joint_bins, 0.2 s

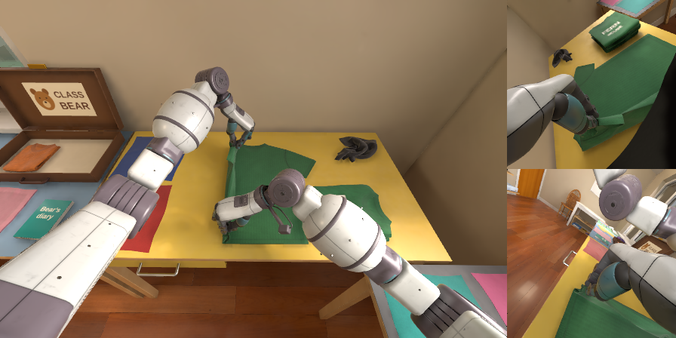R joints 48 28 -45 115 68 -66 -38, 510 83 807, 1 26 -97, 0 97 26, 0, tips 20 49 154, 29 64 155, 6 62 153. L joints 78 12 -34 64 58 -95 -61, 841 64 866, 0 20 -98, 0 98 20, 0, tips 20 -48 153, 31 -61 154, 5 -60 154. Torso joints 466. Base. Head 0 48. Camera 203 0 1423, 67 0 -74, 0 -100 0

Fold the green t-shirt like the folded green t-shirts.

124 132 132 127 136 132 121 0 128 128 128 128 128 128 128 128 128 133 126 111 123 131 136 136 1 128 128 128 128 128 128 128 128 128 128 128 128 128 128 128
